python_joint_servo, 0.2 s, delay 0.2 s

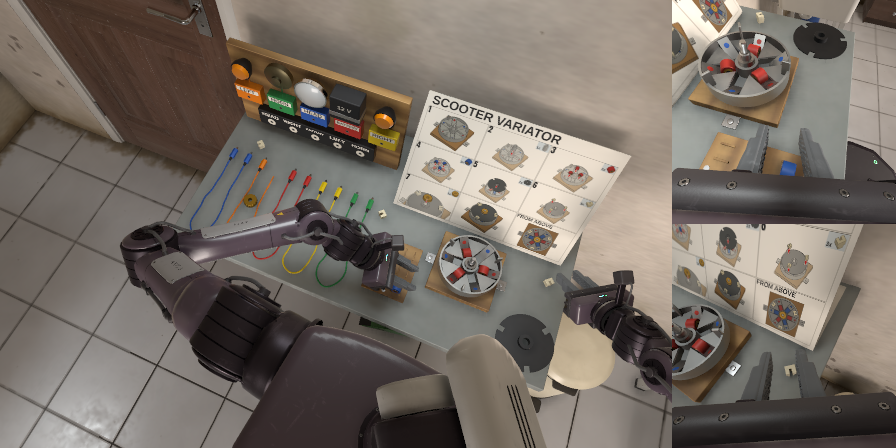R joints 79 71 -112 109 -11 -5 -103, 537 -206 117, 57 49 -66, 65 -76 0, 25. L joints 10 59 -41 118 -42 -8 -139, 387 84 77, 23 -69 -69, -95 -32 0, 33. Torso joints 795. Base. Camera 28 48 1093, 35 22 -91, 50 -86 -1
right.servo_j([1.381, 1.241, -1.959, 1.909, -0.190, -0.091, -1.806])
right.gripper.move(0.025)
left.servo_j([0.178, 1.026, -0.711, 2.062, -0.737, -0.144, -2.432])
left.gripper.move(0.033)
torso.move(0.795)
base.move(0.000, 0.000, 0.000)

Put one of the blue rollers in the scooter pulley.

left.servo_j([0.234, 1.055, -0.743, 1.971, -0.848, 0.042, -2.602])
